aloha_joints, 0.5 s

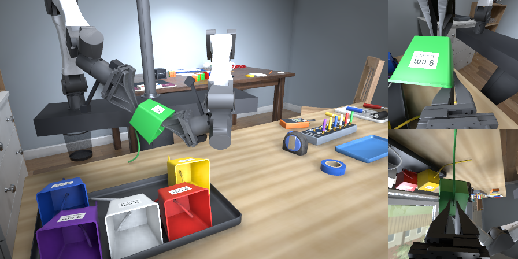R joints 17 3 129 1 56 -24, 409 -105 170, 40 72 -57, -85 52 5, 13. L joints 22 66 64 71 19 77, 406 -30 127, -47 -83 -31, -88 44 15, 1. Camera 1145 -143 364, -90 26 -34, 29 96 -3
[0.387, 1.146, 1.123, 1.239, 0.334, 1.339, 0.01, 0.305, 0.052, 2.253, 0.024, 0.971, -0.428, 0.17]

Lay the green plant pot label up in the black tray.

[0.387, 1.146, 1.123, 1.239, 0.334, 1.339, 0.00, 0.349, 0.089, 2.047, 0.354, 1.083, -0.460, 1.00]
